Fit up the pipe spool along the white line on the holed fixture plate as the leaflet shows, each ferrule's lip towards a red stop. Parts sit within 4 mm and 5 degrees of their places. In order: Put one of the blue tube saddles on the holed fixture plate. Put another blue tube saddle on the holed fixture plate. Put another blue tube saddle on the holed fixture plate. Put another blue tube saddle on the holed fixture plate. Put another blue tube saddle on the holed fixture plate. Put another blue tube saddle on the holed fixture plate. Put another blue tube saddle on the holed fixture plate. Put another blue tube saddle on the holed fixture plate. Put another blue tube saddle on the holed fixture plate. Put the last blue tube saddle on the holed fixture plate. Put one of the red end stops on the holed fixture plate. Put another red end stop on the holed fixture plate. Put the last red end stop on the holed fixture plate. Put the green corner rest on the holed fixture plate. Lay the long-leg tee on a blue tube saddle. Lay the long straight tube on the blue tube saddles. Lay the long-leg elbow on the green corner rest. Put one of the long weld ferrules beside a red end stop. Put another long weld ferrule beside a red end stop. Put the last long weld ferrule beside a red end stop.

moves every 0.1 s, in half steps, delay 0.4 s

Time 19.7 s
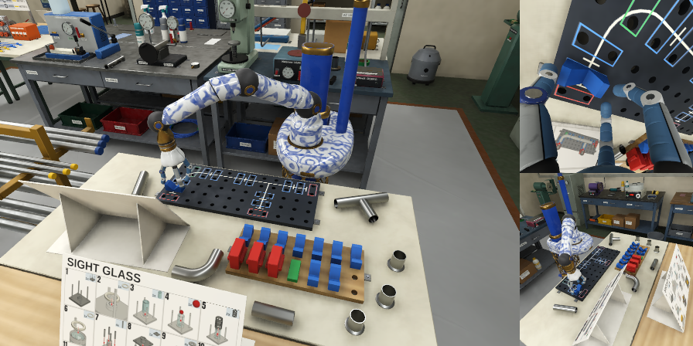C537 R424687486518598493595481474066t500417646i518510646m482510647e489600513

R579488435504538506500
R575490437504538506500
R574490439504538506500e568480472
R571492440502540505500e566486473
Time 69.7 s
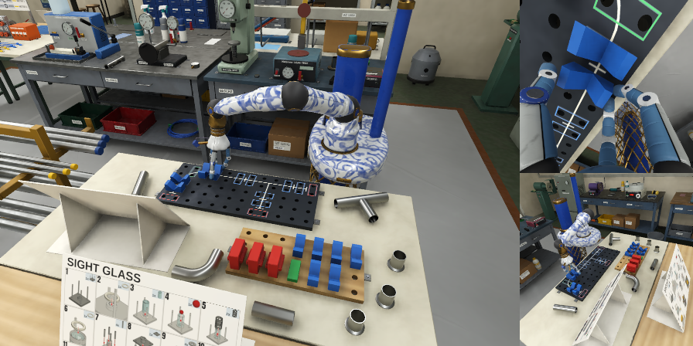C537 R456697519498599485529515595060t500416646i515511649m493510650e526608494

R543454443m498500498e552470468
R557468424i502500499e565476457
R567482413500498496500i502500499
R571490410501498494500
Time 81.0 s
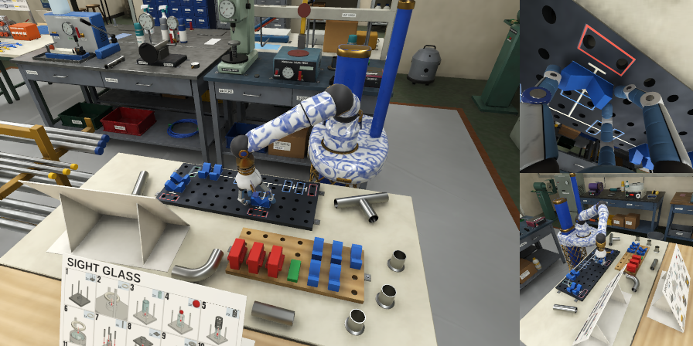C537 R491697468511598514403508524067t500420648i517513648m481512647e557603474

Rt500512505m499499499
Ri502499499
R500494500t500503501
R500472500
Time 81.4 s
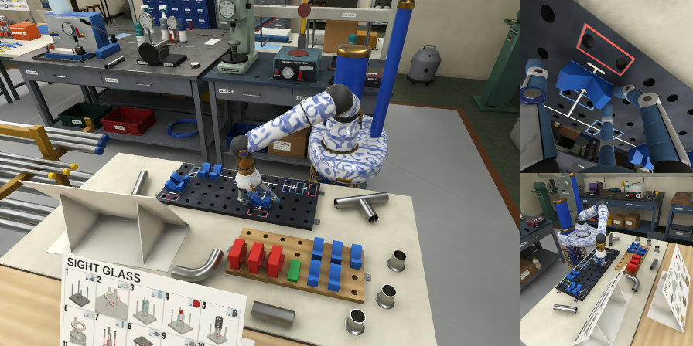C537 R491697468511598514403508524072t500408642i515512648m483511648e557603474

R505448496500498500500t500501500
R520442470496488500500i501500500
R539452441494476499500
R551466423491468500500e541482499
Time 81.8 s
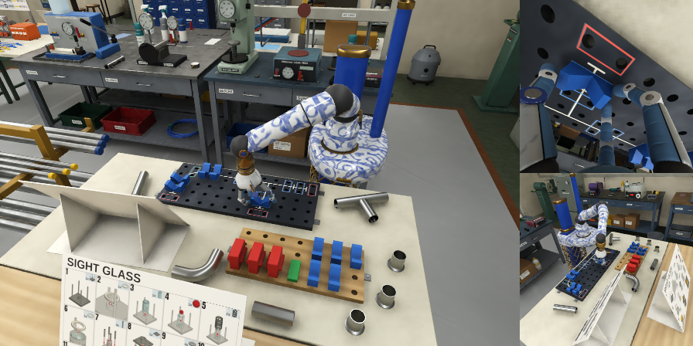C537 R491696468511598514403508524066t500417646i517510647m482510647e558602475

R553478419489464499500e540488496
R551486418489464499500
R549490422489464499500
R546494427490464502500
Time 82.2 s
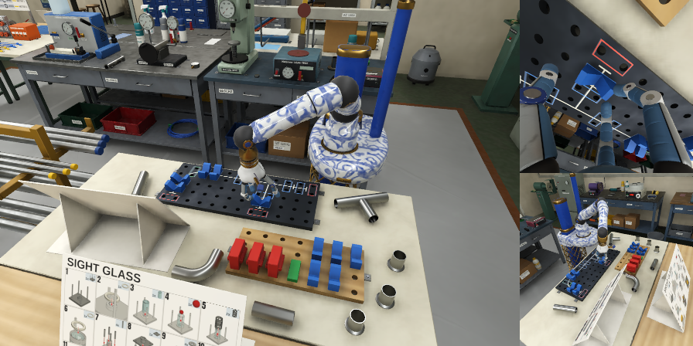C537 R496685460509599512401508512066t500418646i518510647m482510647e565596476

R546494429490462502500
R545494431490462502500
R545494431490464502500
R544496433489464503500
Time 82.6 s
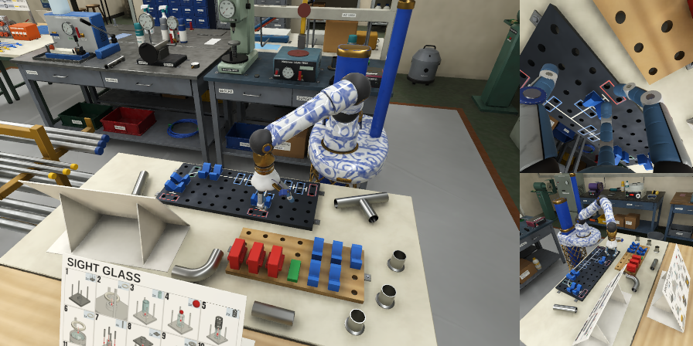C537 R507682443507600507402508485066t500418646i518510647m482510647e571595476

R544498433489462503500
R544496433491464504500
R545498431491464504500e517514489
R545500431491462504500e517518489
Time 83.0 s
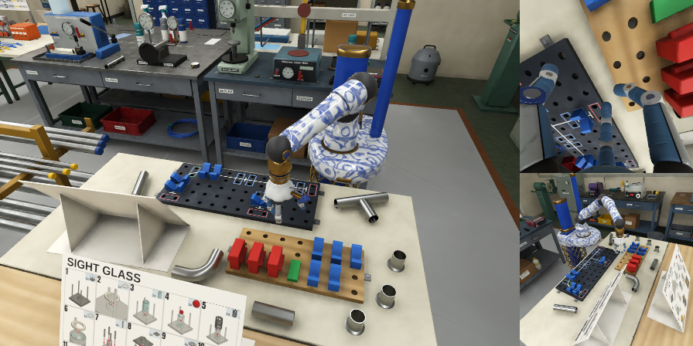C537 R516681428504600502409504458066t500418646i518510647m482510647e575595475

R544500433491462504500
R546498429492464507500
R548500428492464507500
R550502425492464507500
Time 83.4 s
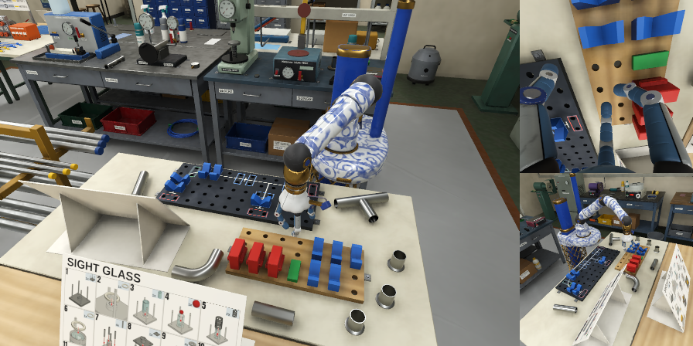C537 R525681413501600496424498435066t500418646i518510647m482510647e579597473

R549504422492464507500
R551506418492464507500
R553510419494466508500
R544518433495474506500
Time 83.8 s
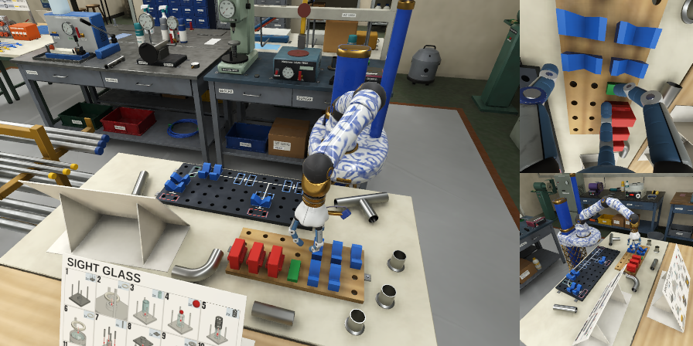C537 R535681397498600490445491417066t500418646i518510647m482510647e581603469

R531526453495482504500
R515518476
R504506493
R498500499498500499500
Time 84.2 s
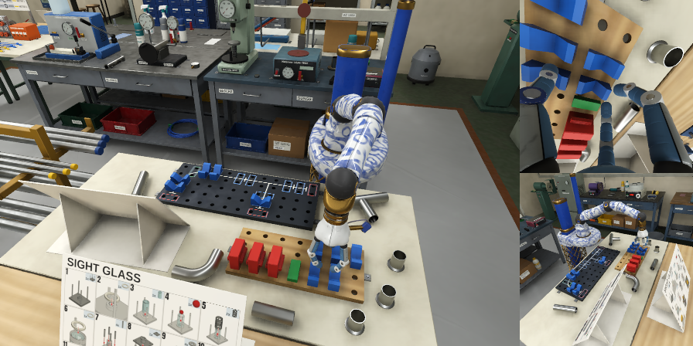C537 R546683380496599486468485406066t500418646i518510647m482510647e579615464

hold
hold
R499506502
R496514503502500501500
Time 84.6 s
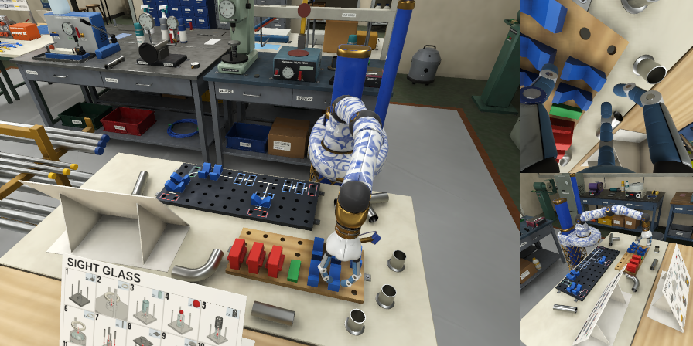C537 R549686376495599484474483405066t500418646i518510647m482510647e578619463

R497520501
R497524501
R500524500
R500524500
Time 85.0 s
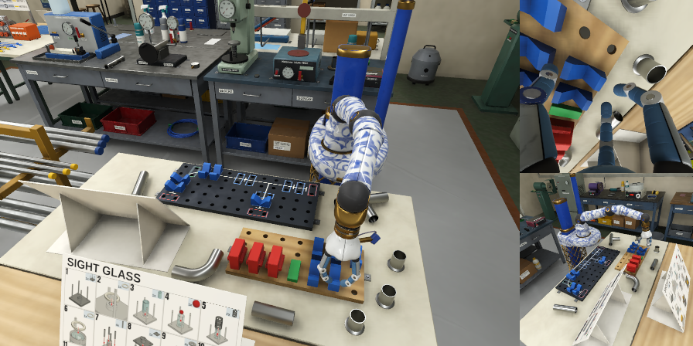C537 R548687376495599484474483405066t500418646i518510647m482510647e578619463

R500522500
R500518500
hold
R500502500t500498500
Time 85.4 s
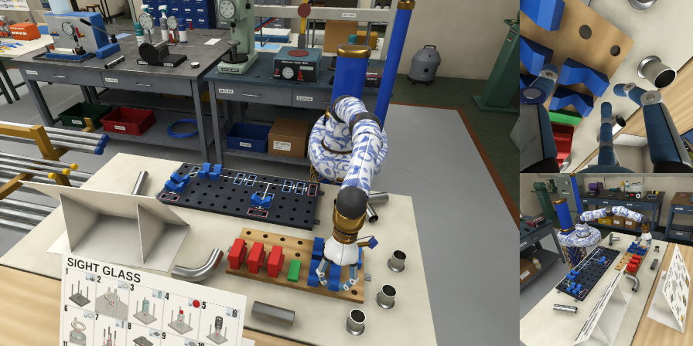C537 R548692376495599484474484405066t500418646i518510647m482510647e578621462

hold
Rt500498500
Rt500508501i492495500m508495501
Rt500510501i491495500
